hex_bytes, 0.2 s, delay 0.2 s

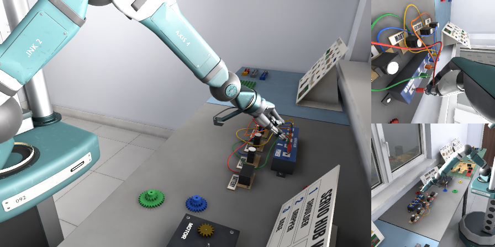R 275 352 656, 63 70 -35, 49 -1 87, 0, tips 14 41 126, 17 49 125, 6 45 62. Base. Camera 452, 0 44 90, 100 -1 0

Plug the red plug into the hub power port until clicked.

8137FE811800800800FFF800800800800800800800800800800800800
